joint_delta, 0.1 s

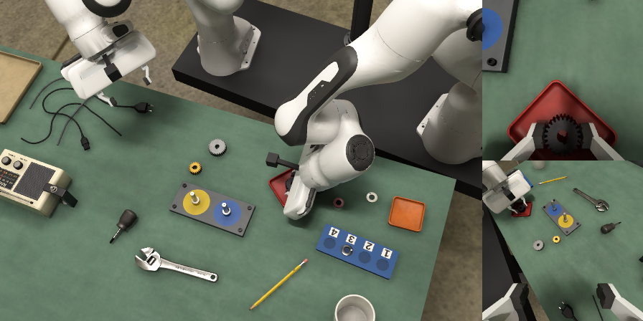R joints -19 -35 6 155 50 62 86, 442 -338 234, 27 59 -77, 84 -53 -11, 80. L joints 18 7 26 147 84 15 62, 409 55 21, 8 -50 -86, -99 -16 0, 39. Camera 856 296 1158, -35 -30 -89, -47 88 -11

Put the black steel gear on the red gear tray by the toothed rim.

L500500500500499500501515
